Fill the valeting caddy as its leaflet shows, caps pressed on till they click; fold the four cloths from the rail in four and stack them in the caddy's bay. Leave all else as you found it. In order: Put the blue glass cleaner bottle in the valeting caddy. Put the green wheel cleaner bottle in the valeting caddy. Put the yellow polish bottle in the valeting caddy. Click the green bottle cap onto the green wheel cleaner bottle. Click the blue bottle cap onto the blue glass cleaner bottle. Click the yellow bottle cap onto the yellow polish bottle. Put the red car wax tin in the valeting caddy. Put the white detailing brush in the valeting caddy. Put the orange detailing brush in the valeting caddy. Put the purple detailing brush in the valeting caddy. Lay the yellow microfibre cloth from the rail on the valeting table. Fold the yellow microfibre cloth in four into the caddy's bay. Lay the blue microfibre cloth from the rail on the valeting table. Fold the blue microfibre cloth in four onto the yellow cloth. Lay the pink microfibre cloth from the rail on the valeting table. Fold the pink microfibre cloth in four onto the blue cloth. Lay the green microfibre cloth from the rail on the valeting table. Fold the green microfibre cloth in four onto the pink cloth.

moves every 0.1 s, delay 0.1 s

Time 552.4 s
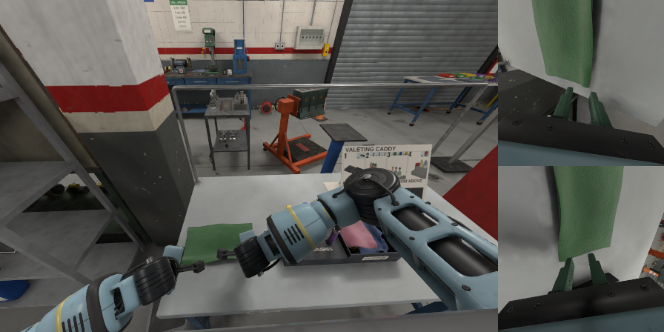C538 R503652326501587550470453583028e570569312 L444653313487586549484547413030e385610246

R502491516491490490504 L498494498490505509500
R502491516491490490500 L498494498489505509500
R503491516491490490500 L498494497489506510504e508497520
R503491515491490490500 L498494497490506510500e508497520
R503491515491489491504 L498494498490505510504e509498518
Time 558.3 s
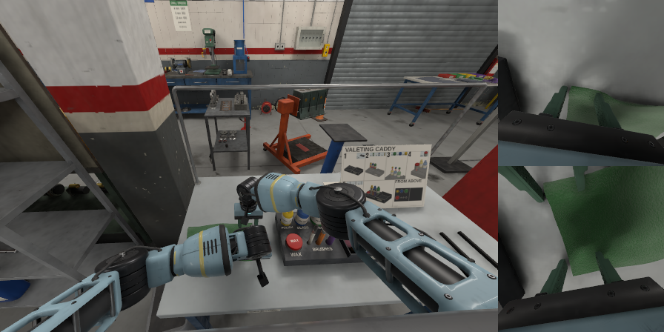C538 R500663351496599488400496494054e553578310 L505664321495597524400496494052e433607286

hold
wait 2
R498504500500500501494 L499505500500500501494
R497504500 L498504500
R496504499499500501493 L495504499499500503493
R494504499499500502500 L493504499
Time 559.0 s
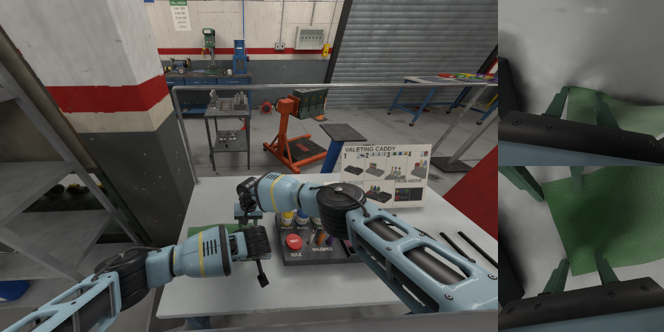C538 R499663351496599488400495495049e553578309 L505664321496597525400497494047e432607286

R494504499500500502494 L491504500499500503494e498497502
R492504498 L491504500e497497502
R491504498500499502494 L490504500500500504494
R492504498 L490504500
R494504499499500502494 L490504500499499503494
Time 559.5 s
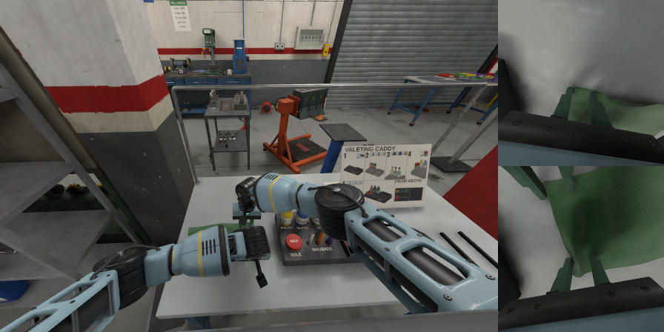C538 R497663350494599488400494495032e552578309 L504664320494597524400496495030e432606286

R493504498 L491504501499499503500
R494504499500500502494 L491504501499500503494
R493504499 L490504501
R495504499500500500494 L491504501500499502494
R494504499 L492503500
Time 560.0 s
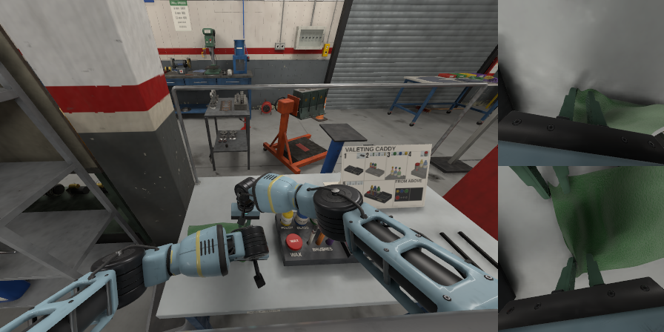C538 R495663350492599488401491495021e551578309 L502664320493597524400494495020e430606286

R496503500500500500495 L493503500500500501495
R497503500 L494503500
R499504500500500500497 L497503500499500501497
hold
R500504501500500500497 L499503499499500500497
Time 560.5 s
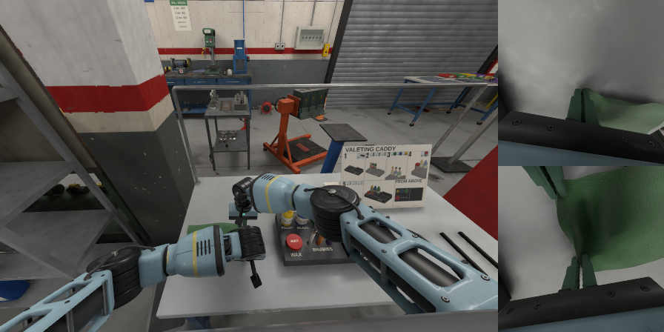C538 R493663350492599488401491495007e550578308 L499664321492597524400493495003e429606286

hold
hold
R501504500
R501504500500500499497
L499503499499500500504
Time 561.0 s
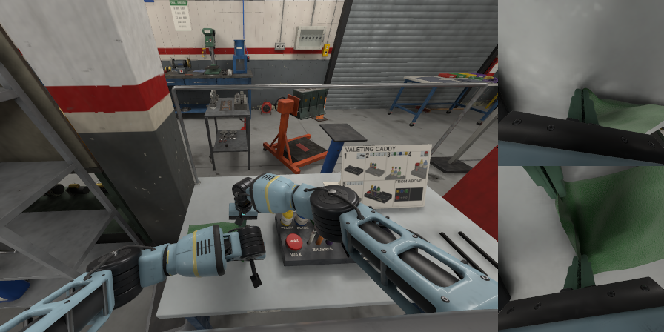C538 R493663350492599487401491495003e550579308 L499664321492597524400493495002e429606286

hold
R501504501500500500504
hold
hold
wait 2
R501503500 L499502499
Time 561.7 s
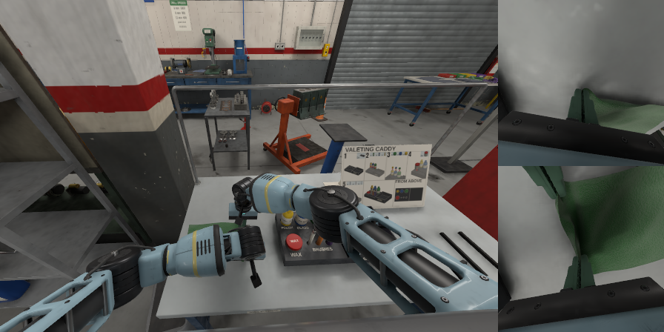C538 R493663350492599487401491495003e549579308 L499664321492597524400493495002e429606286

R501501500500500499500 L499501499
R501498501500500498500 L498498500500499499500
R501495501500500497500 L498494500500499498500
R501492501501500497500 L498491500500500498500
R501491500 L499491500500500498500
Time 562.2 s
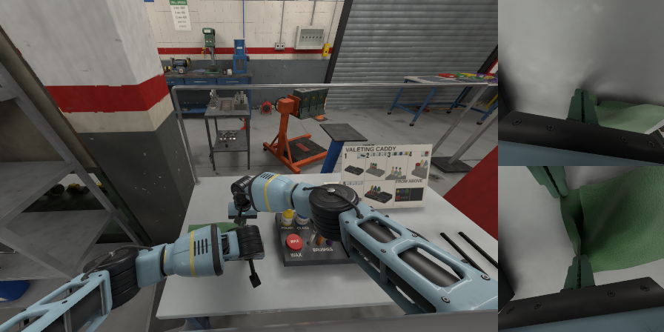C538 R494661350495599487400494495003e549578308 L499662320493597524400495494002e428606286

R501491499500500498500 L498491500500500498500
R500490500499500498500 L498490500
R499489500500500498500 L497489500500500498500
R498488500500500498500 L497488499
R498487500500500498500 L496487499500500498500
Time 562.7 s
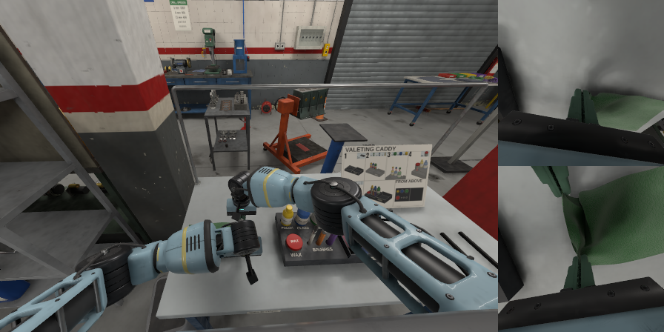C538 R493655350498599488400497495003e549574310 L497656320497597524400498494002e424604286

R498488500500500498500 L497487500e493494504
R499491500 L497491500500500499500
R499495499 L498495500
R500498499
R500500500
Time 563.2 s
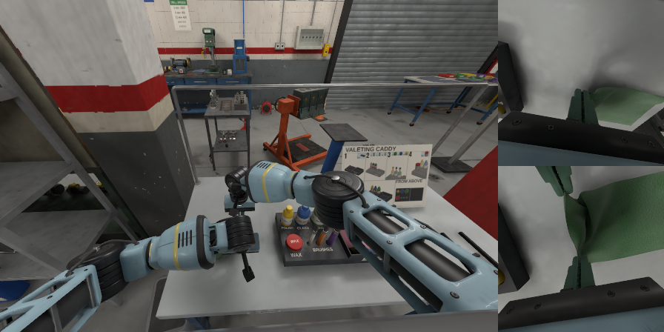C538 R493650350500599488400500495003e549570311 L496651320498597525400500495002e421602287

hold
hold
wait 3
R500501499
hold
hold
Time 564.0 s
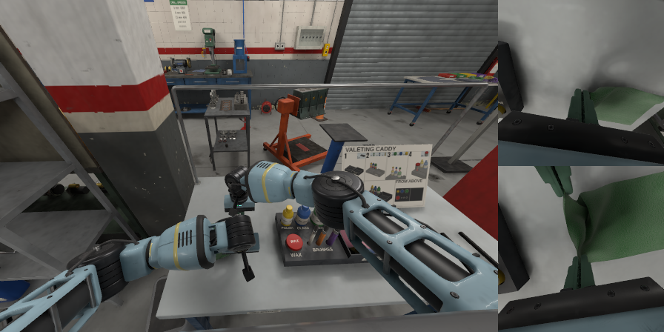C538 R493650350500599488400500495003e549570311 L496651320498597524400500495002e421602287

hold
R499498500 L500498499
R498495500 L498494499500500499500
R496490500 L496489500
R495486500 L494486500
R494482500 L493481500
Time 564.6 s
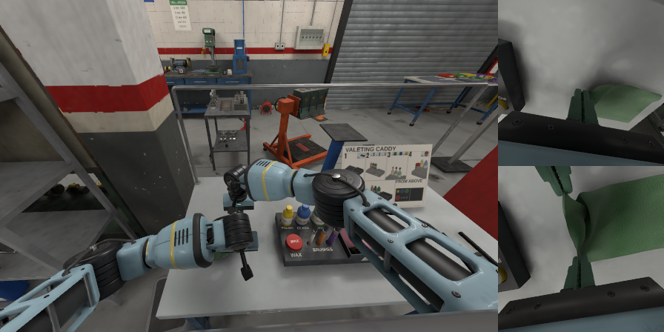C538 R491647350500599488400500495003e549569311 L495647320499597525400501495002e420602288

R493480499499500501500 L492479500500500499500
R492480499 L492478499
R493480500500500501500 L492478500500500499500
R493479499 L492477500500500499500
R493478500500500501500 L493477500e492488505
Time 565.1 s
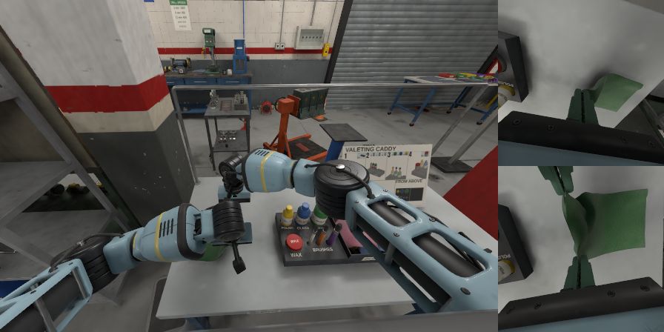C538 R488637349499599488400498495003e549564312 L491636320501597525400502495002e416598289

R493477500 L493476499500500499500e491482508
R494477500500500502500 L494475500500500498500e489477510
R494477499 L495475500500500498500e489475511
R495476500499500502500 L496475500500500497500e490475510
R496475500499500503500 L497474500500500497500e492479507
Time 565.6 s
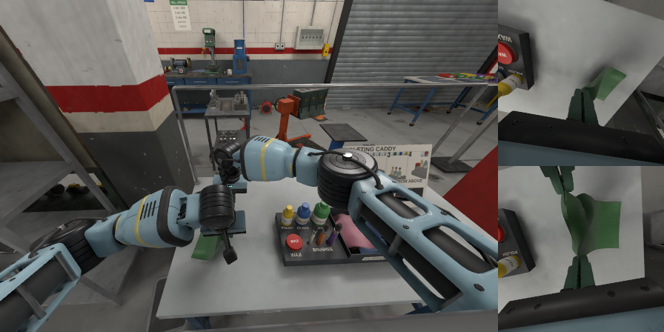C538 R484624349496599488400495495003e549557313 L487622320503597525400505495002e411588293

R497475500500500503500 L497473500500500497500e492478506
R497473500500500503500 L497472500500500497500e492476507
R497474500500500503500e503484501 L497472500500500497500e492478506
R497474500499500503500 L497473500500500497500e493478505
R496473500500500502500 L497472500500500497500e492474504
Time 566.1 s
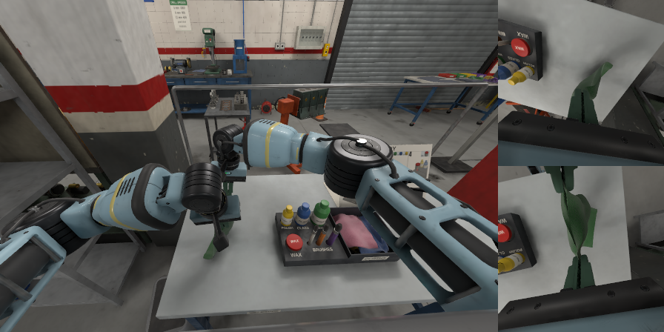C538 R482610349491599488401490495003e552550314 L485608319508596525401510495002e406576297

R497477500500500502500 L497475500e493479503
R497479500500500502500 L497478500500500498500e496486501
R499486500 L498485500500500498500
R499492500500500501500 L499491500
R499496500 L500496500
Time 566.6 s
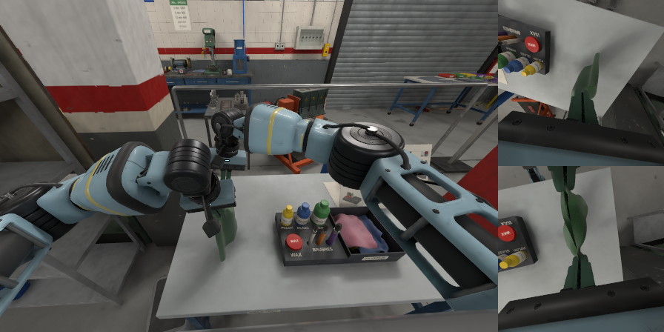C538 R481599349488598487401487495003e552544313 L484597320512596525401514494002e403567298

hold
hold
hold
hold
hold
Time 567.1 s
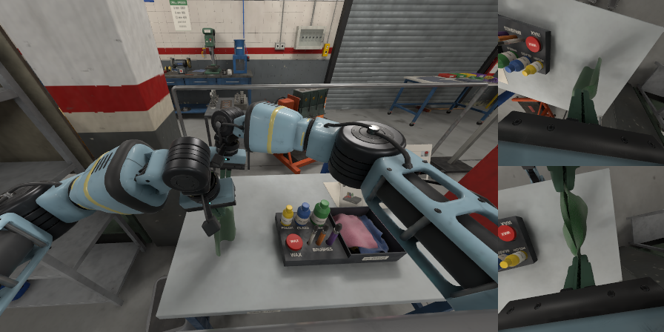C538 R481599349487598487401486495003e553543313 L484596319512596525401514494002e403566298

hold
hold
hold
hold
hold
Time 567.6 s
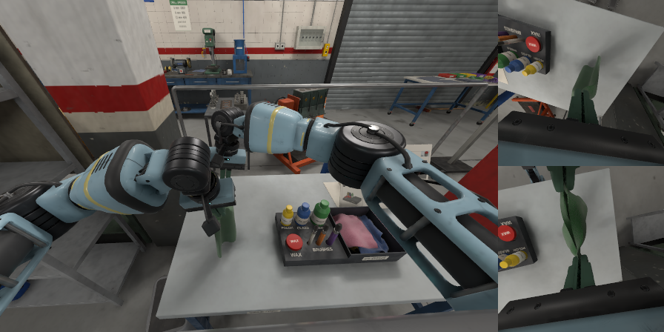C538 R481599349487598487401486495003e553543313 L484596319512596525401514494002e403566298

hold
hold
hold
hold
hold
hold
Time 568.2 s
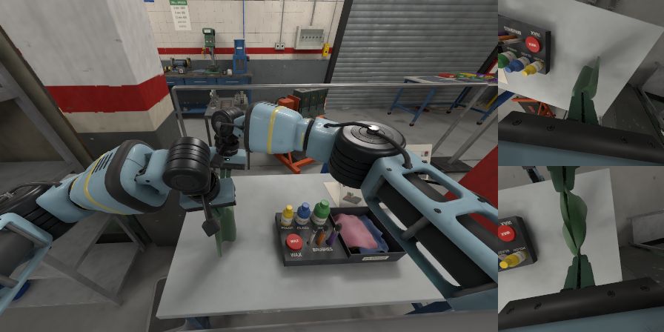C538 R481599349487598487401486495003e552543313 L484596319512596525401514495002e403566298

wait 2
R501498500500500501500 L501497500500500499500
R502494500500500502500 L502493500500500498500
R503488501500500503500 L503487500500500497500
R504483501499500505500 L505482499500500495500
R506479500499500506500 L506478499500500494500
